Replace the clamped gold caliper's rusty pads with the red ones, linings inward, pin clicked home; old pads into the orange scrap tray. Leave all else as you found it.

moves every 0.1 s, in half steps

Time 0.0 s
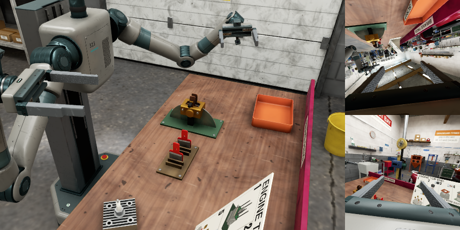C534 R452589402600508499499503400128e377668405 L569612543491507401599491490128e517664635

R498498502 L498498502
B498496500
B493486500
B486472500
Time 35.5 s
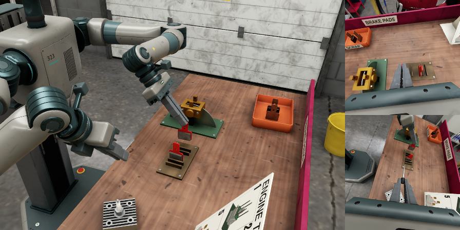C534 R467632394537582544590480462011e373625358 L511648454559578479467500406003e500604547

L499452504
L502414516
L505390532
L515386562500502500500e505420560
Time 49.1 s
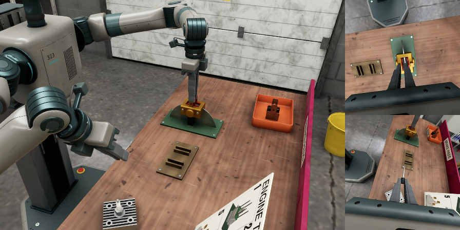C534 R467632394537582544590480462011e373625358 L519646489500600500539500592010e503589573

hold
R503498510 L499490504
R509502521 L499478504
R520508540 L499456504
R533512560 L501432506498500498500
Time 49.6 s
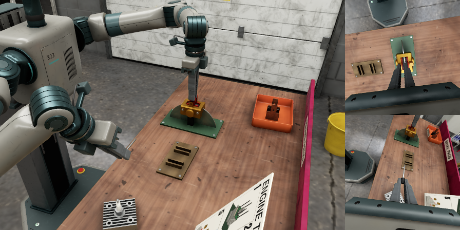C534 R469633397537582544590480462011e375625358 L519644489500600500539500592010e503588573

R546518580 L507422521497500494500
R557522599 L517426546496500486500e490458546
R564526610 L529446577495500477500e492468582
R567528616502500498500 L539464603491500469500e489480617
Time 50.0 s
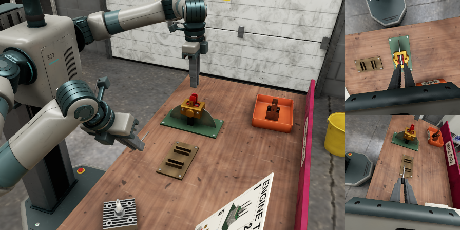C534 R476636409537582543590480462011e386629361 L521633493505600498539500592010e501581579

R568528618 L546478621491500465540e486496637
R567528616 L549484626489500463540e479506647
R567526616 L548486620489500463540
R567528614 L543488613491500467540
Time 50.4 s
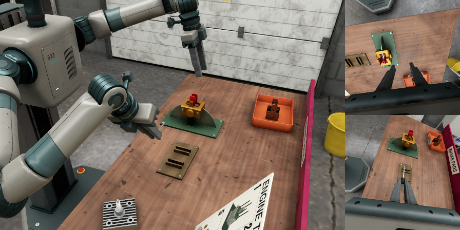C534 R489642430537582544590480462011e402634368 L529629515527596492539497592056e498581603

R565528614 L539488601492500471540
R563526612 L533488588494500475540
R558524607502500500500 L527490575495500477532
R553520599 L521490562495500480500
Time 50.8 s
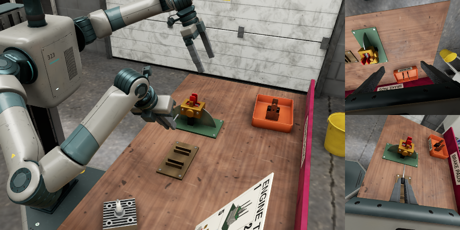C534 R500646448537582544590480462011e418637377 L536627530542590488538495592128e493584620

R545516586 L517492548496500484500
R538512577 L513494536497500490500
R530508564 L508496525499500492500
R522506553 L504496516
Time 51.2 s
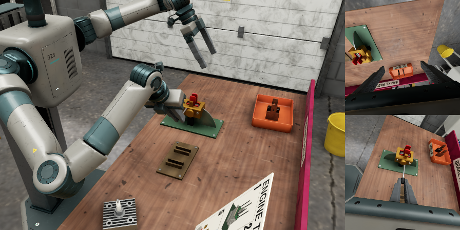C534 R507649462537582545590480462011e428639385 L539626537549586486538494592128e489587628

R516502540
R511502531
R507500519 L498498500
R502500514
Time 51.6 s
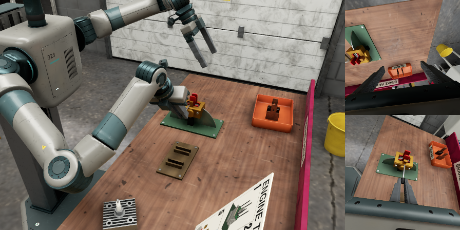C534 R510650468537581545590480462011e432639389 L539626538550586486538493592128e489587629

R499498508
R499498504
hold
hold
hold
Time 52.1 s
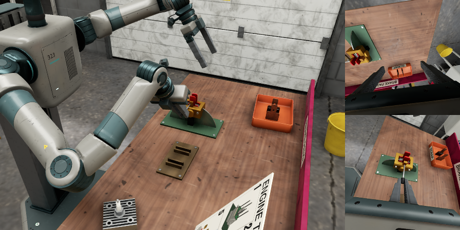C534 R510650469537581545590480462011e433639390 L539626538550586486538493592128e489587629

hold
hold
R495498497 L496496499
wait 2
L498498498
L498498498
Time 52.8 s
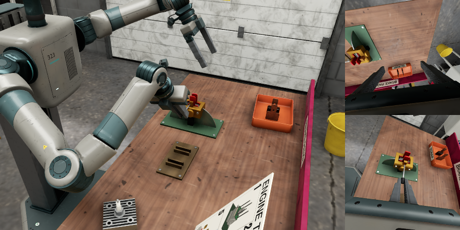C534 R510650469537581545590480462011e432639390 L539626538550586486538493592128e489587629

hold
hold
R501500504
R503502508
R506502513
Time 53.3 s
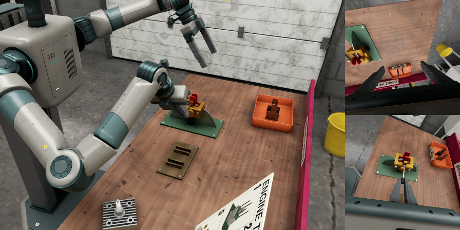C534 R511650469537581545590480462011e433640390 L539626538550586486538493592128e489587629

R507500517
R509498523
R510496527
R511496531
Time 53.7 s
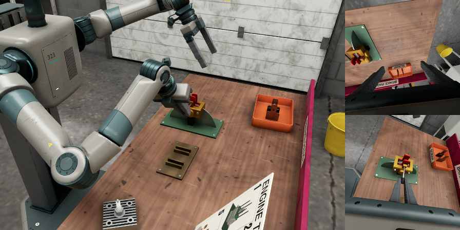C534 R513651473537582545590480462011e435639392 L539626538550586486538493592128e489587629

R511498531
R511498531
R511498531
R513498534
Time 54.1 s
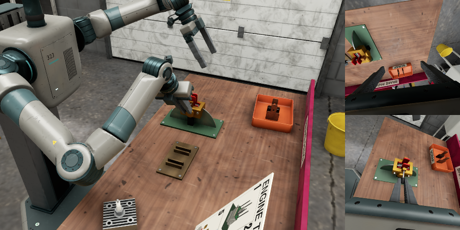C534 R514651477537582544590480462011e438639395 L539626537550586486538493592128e489587629

R513498536
R514498538
R517498546
R520500552
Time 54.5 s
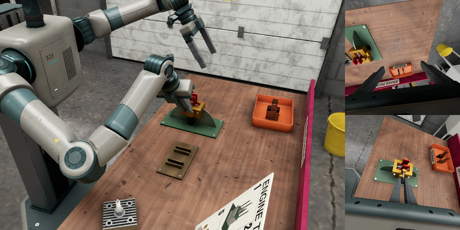C534 R514650478536583543590480462011e440637397 L538626536550586486538493592128e489587628

R522500557
R517500546
R511498533
R510500529
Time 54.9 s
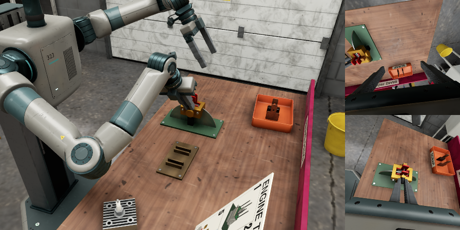C534 R516650482536583543590480462011e443637401 L539626537550586486538493592128e489587629

hold
hold
hold
R507498519
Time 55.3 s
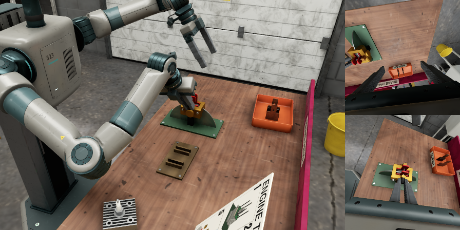C534 R516650482536583543590480462011e443637401 L538626537550586486538493592128e489587629

R504498514
R501498506
R498498502
R498498500
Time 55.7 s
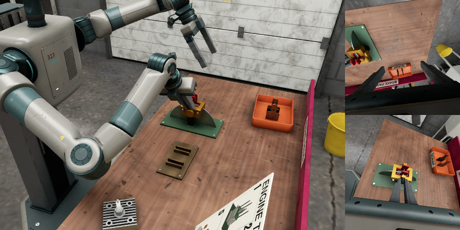C534 R516650482537582544590480462011e442638400 L539626538550586486537493592128e489587629

hold
R498498502
hold
R498498500
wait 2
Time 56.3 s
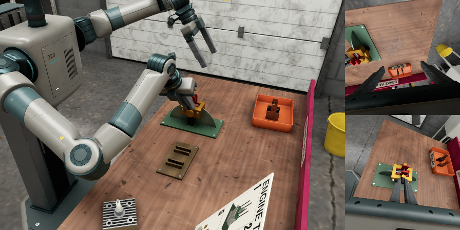C534 R516651482537582544590480462011e442638399 L539626538550586486538493592128e489587629

hold
hold
R495498497
hold
hold
R498498498
hold
hold
hold
R498498498
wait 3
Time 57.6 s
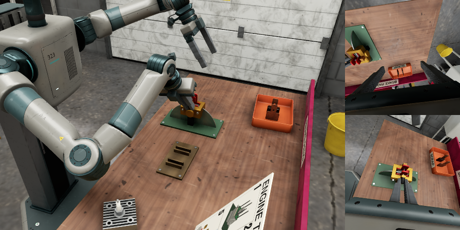C534 R516651482537582544590480462011e441638399 L539626538550586486538493592128e489587629

R498498498500500500521
hold
hold
R491486493
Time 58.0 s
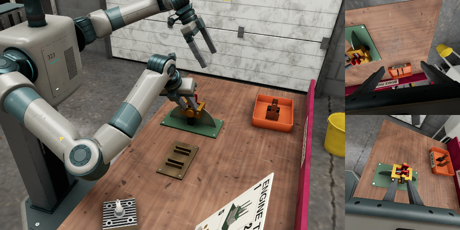C534 R516651482537582544590480462032e441638399 L539626538550586486538493592128e489587629

R483470482
R470444460
R455424440502500500540
R446416419500500500540
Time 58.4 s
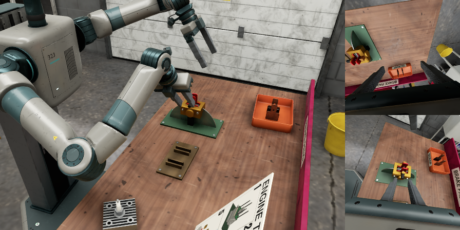C534 R513644477537581545590480462038e439635395 L539626538550586486538494592128e489587629

R440422408500500500540
R447438411500500500540
R457454427500498500540
R470470450500498500520
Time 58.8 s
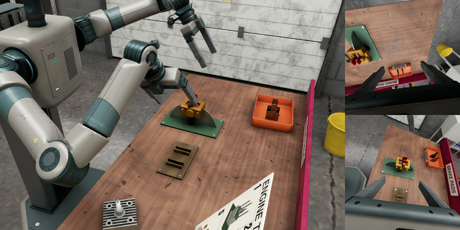C534 R504632462537581545590480462128e431629385 L539626538550586486538493592128e489587629

R482482470
R490490485
hold
hold
hold
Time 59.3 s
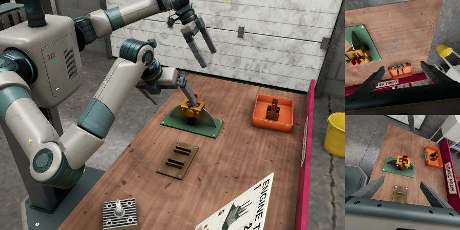C534 R502630459537581545590480462128e429628383 L539626538550586486538493592128e489587629

hold
hold
R498498502
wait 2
R498498502
hold
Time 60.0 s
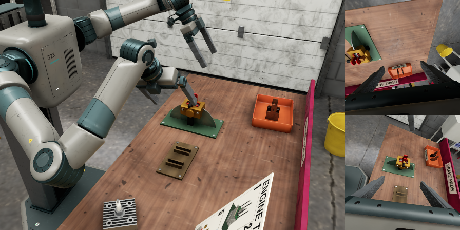C534 R502630459537581545590480462128e429627383 L539626538550586486538493592128e489587629

hold
hold
hold
hold
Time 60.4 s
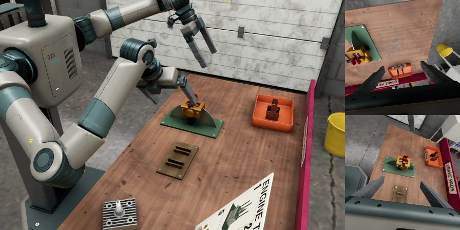C534 R502630459537581545590480462128e429627383 L539626538550586486538493592128e489587629

hold
